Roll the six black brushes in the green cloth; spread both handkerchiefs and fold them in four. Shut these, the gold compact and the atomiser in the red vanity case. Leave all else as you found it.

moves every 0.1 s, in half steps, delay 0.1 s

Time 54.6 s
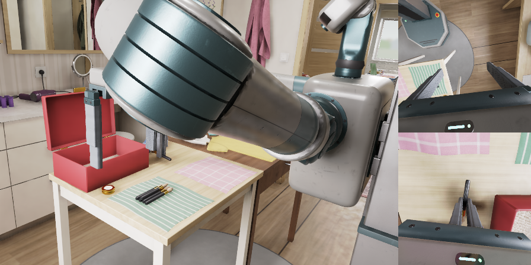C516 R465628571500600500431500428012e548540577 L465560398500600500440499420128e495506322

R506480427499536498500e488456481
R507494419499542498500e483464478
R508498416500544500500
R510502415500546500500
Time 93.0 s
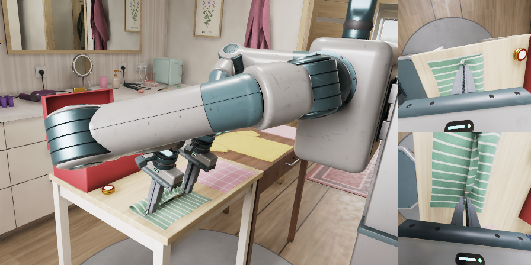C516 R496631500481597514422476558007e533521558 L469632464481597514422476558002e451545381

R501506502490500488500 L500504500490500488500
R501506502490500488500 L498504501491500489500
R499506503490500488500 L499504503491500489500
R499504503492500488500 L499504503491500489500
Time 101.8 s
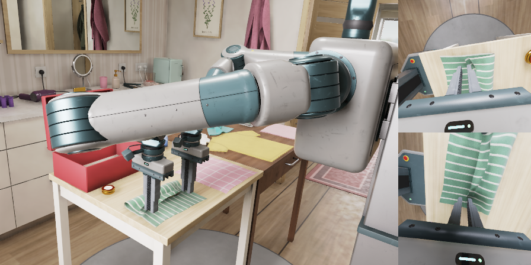C516 R497631499500600500420500560015e536521562 L470631464500600501420500559015e449540387

R512472492 L513470494
R509462496 L509460496
R507462496 L506460498
R504466500 L503466498
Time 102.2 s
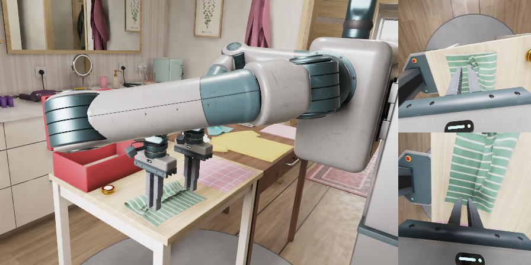C516 R499627497500600500420500559015e536518563 L472627462500600501420499559015e449539385

R503480501 L503480501
L501490502
hold
hold
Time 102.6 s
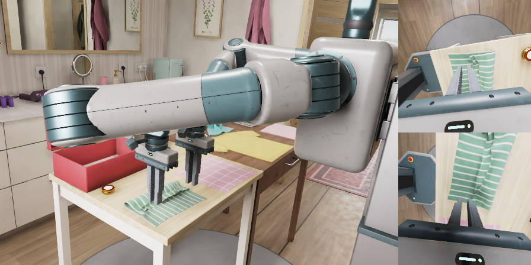C516 R500622497500600500420500559015e537515563 L473622462500600501420500559015e449536384

hold
hold
hold
R504500514 L499502517498500501514
R510498527500500500504 L499500536498500501540
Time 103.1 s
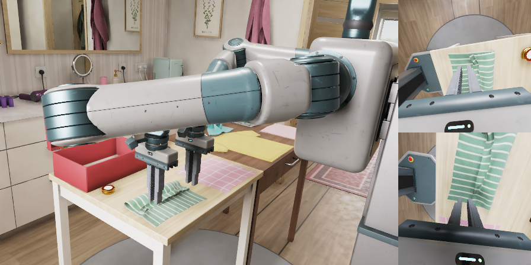C516 R500622497500600500420500559015e537515563 L473622462500600501420500559017e449536385

R519494547 L498496563498500501529
R524492563500500500503 L499494584500500500531e491494570
R528488573 L498492596e491490582
R528488573 L499492598500500500515
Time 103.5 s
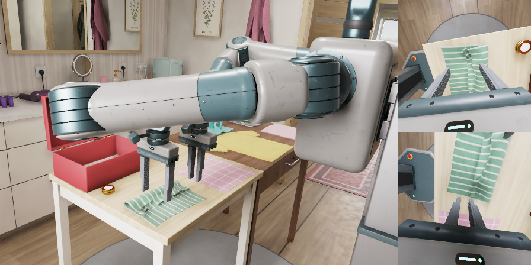C516 R503620504500600500420500560022e541514568 L472621472500600500420500559086e448536393

R526490562 L499494584
R519494547 L499494565
R511498528 L497498540500500500500
R505500516500500500503 L499500520
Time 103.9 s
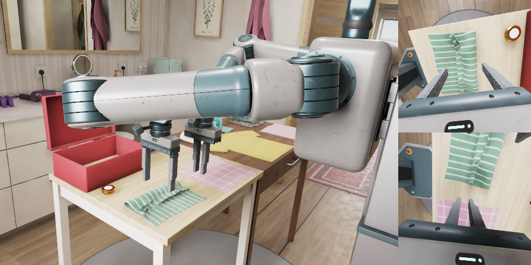C516 R507618514499600500420500559022e548511576 L473619485500600500420500559101e447536407

hold
hold
hold
hold
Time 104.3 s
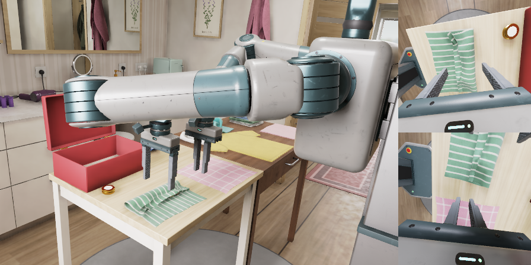C516 R507618515499600500420499559025e550511578 L472619486500600500420500559101e447536409

hold
L499512503498502501497
L499524503498504501491
L498540501500506500500
L498550501500506500497
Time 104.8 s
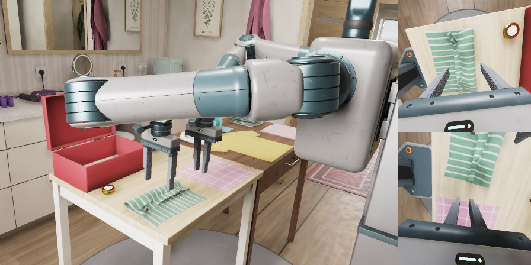C516 R508618515499600500420499559025e550511578 L472621486500600499420500560092e447536410

L498552501500506500500
L499548503500506500500
L499538503
L501530502
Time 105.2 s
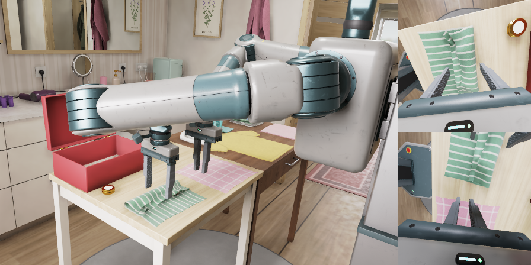C516 R507618515499600500420499559025e550511578 L472628486500600499422500563089e448541410

L501522502
L498516501
hold
hold
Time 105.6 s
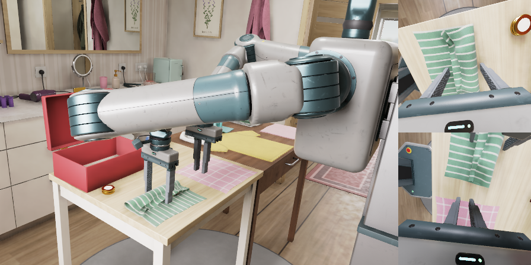C516 R507618515499600500420499559025e550511578 L472632486500600500423500564089e448543410

L501504502
hold
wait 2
L499504503500500500492
hold
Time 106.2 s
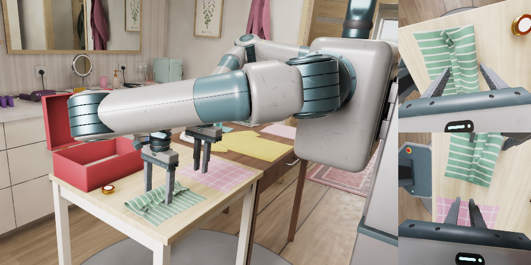C516 R507618515499600500420499559025e550511578 L472633486500600500423500564089e448543410

hold
hold
L501502502500500500491
hold
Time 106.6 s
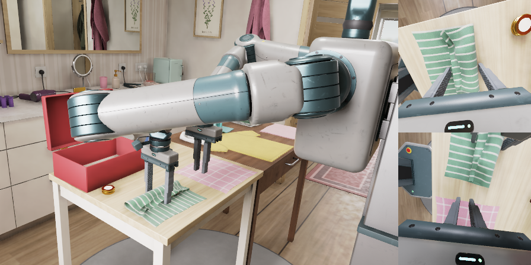C516 R507618515499600500420499559025e550511578 L472633486500600500423500564072e448543410

L500502500500500500495
L497502502
L496504505500500500497
hold
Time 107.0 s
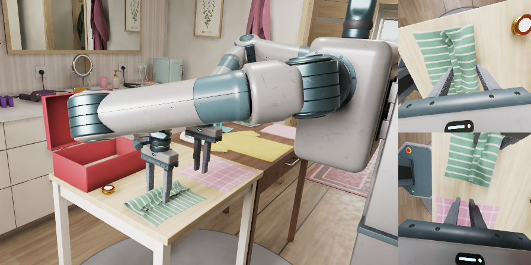C516 R507618515499600500420499559025e550511578 L472633486500600500423500564064e448543410

L497502507499500498495
L496502505
L494502506500500500497
L494502506
